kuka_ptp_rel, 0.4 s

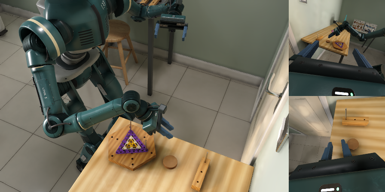R joints 38 29 -36 102 -143 73 14, 577 -125 916, 61 32 -73, 46 -89 0, 28. L joints -14 43 27 132 -64 63 -49, 355 212 1067, 41 -90 -13, -91 -41 -1, 110. Torso joints 387. Base. Camera 889 -725 1834, -40 55 -73, 81 58 0

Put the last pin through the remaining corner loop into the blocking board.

R: PTP_REL {A1 9.73, A2 -9.18, A3 -1.93, A4 -23.40, A5 -3.93, A6 -6.50, A7 -1.56}
